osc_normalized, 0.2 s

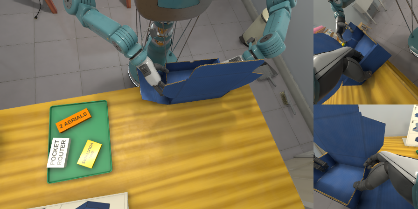R 461 -129 895, 1 71 -70, 100 -6 -5, 63, tips 21 9 125, 23 86 125, 4 88 125. L 474 119 853, 16 -1 -99, 5 100 0, 24, tips 15 -34 123, 21 -73 125, 4 -72 123. Base. Camera 719 -303 1449, -28 19 -94, 23 97 12

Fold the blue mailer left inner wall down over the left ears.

[0.000, 0.000, 0.000, 0.000, 0.000, 0.000, -0.36, 0.000, 0.000, 0.000, 0.000, 0.000, 0.000, 0.000, 0.000, 0.000, -0.002, -0.015, -0.020, 0.004, -0.066, 0.001, 0.51, 0.000, 0.000, 0.000, 0.000, 0.000, 0.000, 0.000, 0.000, 0.000, 0.000, 0.000, 0.000]
